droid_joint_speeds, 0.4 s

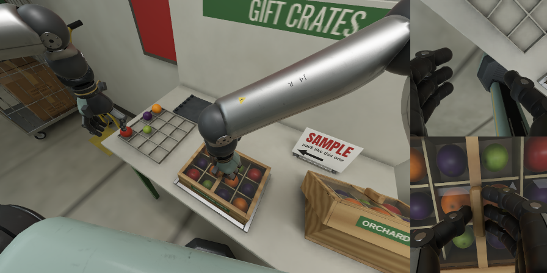R joints 118 -1 -114 120 -68 3 -41, 413 0 102, 25 -12 -96, -38 -93 2, 9, tips 0 -15 145, 23 12 147, 0 12 147, -23 12 147. L joints 149 65 -143 116 -84 20 -126, 434 417 203, 1 1 -100, 24 -97 -1, 60, tips 0 39 145, 23 -38 147, 0 -38 147, -23 -38 147. Torso joints 736. Base. Camera 129 18 608, 63 13 -77, 20 -98 0

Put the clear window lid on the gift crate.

[0.04, 0.02, 0.03, 0.02, -0.02, 0.04, 0.00, 0.89, 0.000, -0.015, 0.003, 0.000, 0.013, 0.002, 0.000, 0.013, 0.002, 0.000, 0.011, 0.001, 0.00, 0.00, 0.00, 0.00, 0.00, 0.00, 0.00, 0.52, 0.000, 0.000, 0.000, 0.000, 0.000, 0.000, 0.000, 0.000, 0.000, 0.000, 0.000, 0.000, 0.000, 0.000, 0.000, 0.000]
